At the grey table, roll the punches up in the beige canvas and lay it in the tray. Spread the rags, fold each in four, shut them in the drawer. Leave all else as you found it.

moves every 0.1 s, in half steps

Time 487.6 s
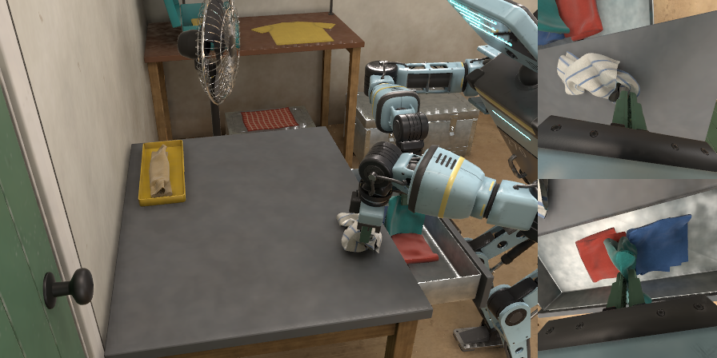C532 R584700538502599490484510598006e579645621 L548683479496598519476518404002e619635436

R495524530484500497500
R494524534486500498500
R494526534485500495500
R494526534482500497500
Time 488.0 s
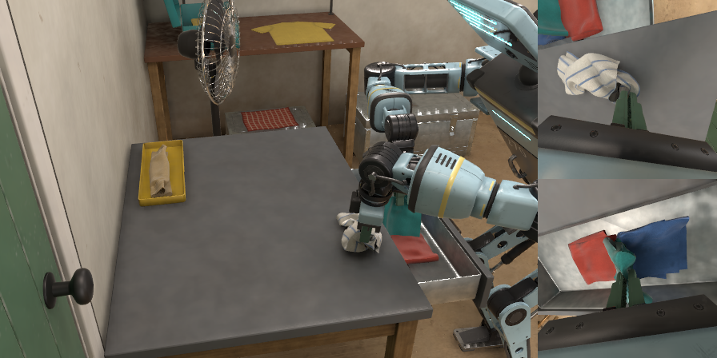C532 R582705544504598480484520597006e582651634 L548683479496598519476518404002e619635436

R495526532480500497500
R495528532480500497500
R494528534478500496500
R495526532478500496500
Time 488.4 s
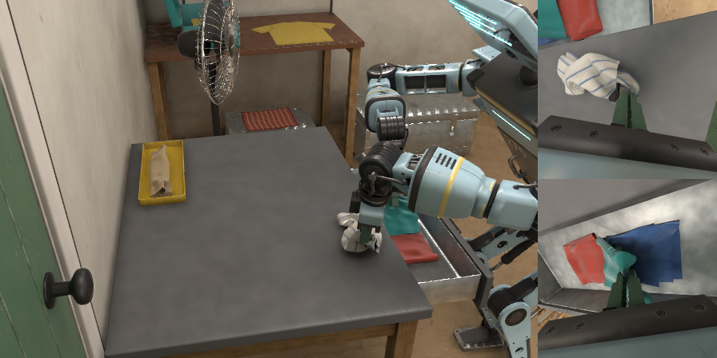C532 R581712552506593464485537592006e588657649 L548683479496598519476518404002e619635436

R495526530478500496500e535518557
R495522528482500497500
R495520528484500497500
R496520524484500497500
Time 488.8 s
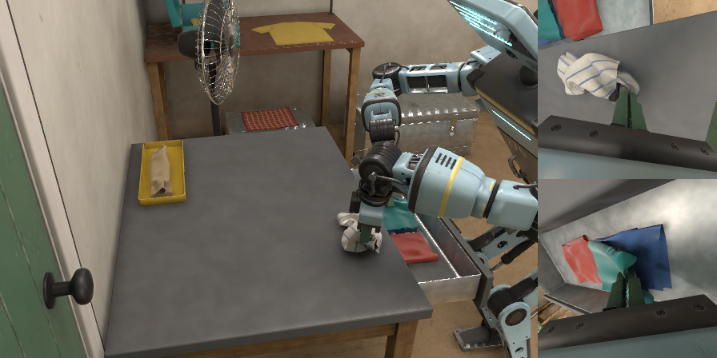C532 R580717559509587451486550586006e595661660 L548683479496598519476518404002e619635436

R496520524484500497500
R496518524484500497500
R497514520486500498500
R498508512492500499500
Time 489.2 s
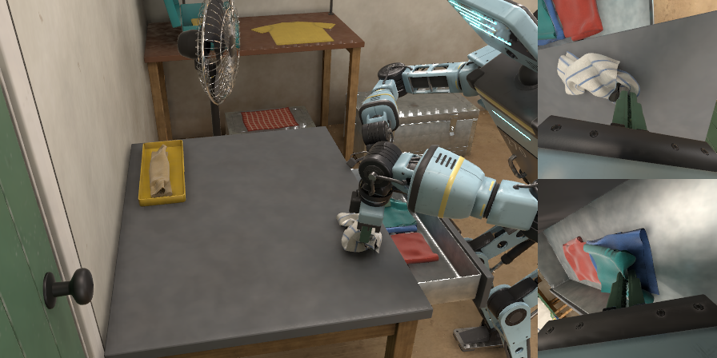C532 R579721563510581442487558580006e601663667 L548683479496598519476518404002e619635436

hold
hold
hold
hold
R502500498 L500490502504498503500
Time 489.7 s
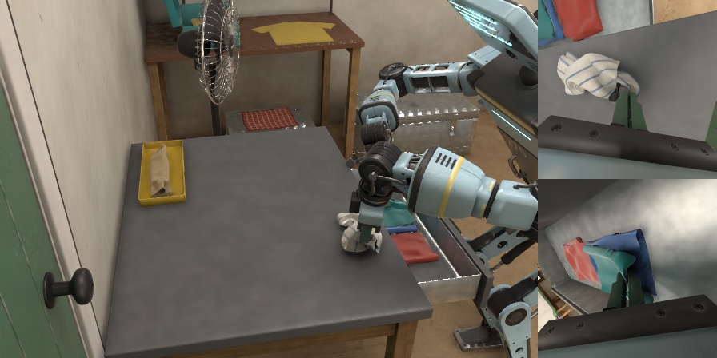C532 R579721564510580441487560579006e602664667 L548683479496598519476518404002e619635436

R502500498500500500510 L498478502506498503500
R502500500500500500505 L497468504506496503500
R500500500500500500503 L497466506506496503500
R500500500 L497464506506496503500
